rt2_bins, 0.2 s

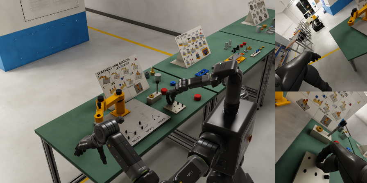R 542 -483 34, 0 0 -100, 94 -34 0, 6, tips 15 36 125, 24 56 126, 6 57 126, -10 40 66, -21 39 60. L 401 478 383, 0 0 -100, -100 1 0, 96, tips 15 12 123, 21 -106 124, 4 -106 125, -13 -107 122, -28 -104 102. Base. Camera -247 1076 1234, 48 -70 -53, -83 -55 -3

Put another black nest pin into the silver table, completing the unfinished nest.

0 128 128 133 128 128 128 255 129 138 125 127 125 127 128 125 126 128 128 126 128 128 126 128 128 128 128 128 128 0 128 128 128 128 128 128 128 128 128 128 128 128 128 128 128 128 128 128
